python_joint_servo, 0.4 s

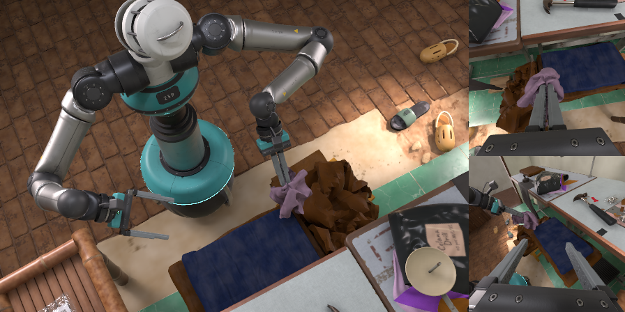R joints 36 52 -5 116 -82 82 -6, 415 -150 931, 36 75 -55, 79 -56 -24, 80. L joints 63 66 -66 138 46 -79 -115, 422 184 813, 65 -6 -76, -8 -100 1, 4. Torso joints 66. Camera 898 -113 2144, -41 14 -90, 45 89 -7
right.servo_j([0.625, 0.907, -0.090, 2.020, -1.428, 1.436, -0.100])
right.gripper.move(0.080)
left.servo_j([1.105, 1.160, -1.150, 2.405, 0.802, -1.376, -2.001])
left.gripper.move(0.004)
torso.move(0.066)

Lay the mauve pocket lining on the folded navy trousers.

right.servo_j([0.625, 0.906, -0.089, 2.019, -1.427, 1.436, -0.101])
left.servo_j([1.213, 0.855, -1.159, 2.177, 0.815, -1.394, -2.132])
left.gripper.move(0.000)
